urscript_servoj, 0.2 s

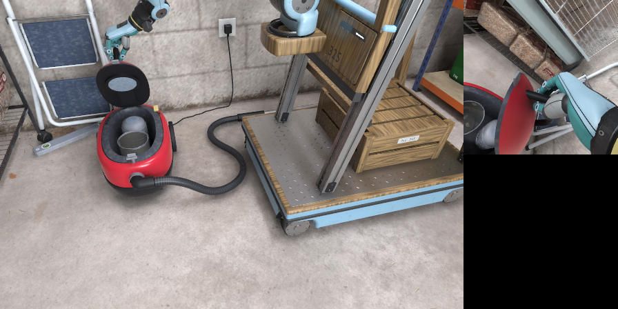R joints -2 52 -41 123 -42 -57 35, 840 -295 483, 26 -8 -96, 97 1 26, 3, tips 15 38 124, 23 56 125, 6 56 125, -10 40 66, -22 39 60. Torso joints 260. Camera 709 890 989, -18 -74 -65, -97 24 0
servoj([-0.0358, 0.8994, -0.7123, 2.1394, -0.7365, -1.0019, 0.6097])
rq_move(246)
set_thumb([0.015, 0.038, 0.124])
set_index([0.023, 0.056, 0.125])
set_middle([0.006, 0.056, 0.125])
set_ring([-0.010, 0.040, 0.066])
set_little([-0.022, 0.039, 0.060])
set_torso([0.260])

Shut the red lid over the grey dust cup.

servoj([-0.2256, 0.9714, -0.7043, 2.2215, -0.4437, -0.9811, 0.4595])
set_thumb([0.015, 0.037, 0.124])
set_middle([0.007, 0.056, 0.125])
set_little([-0.021, 0.039, 0.060])
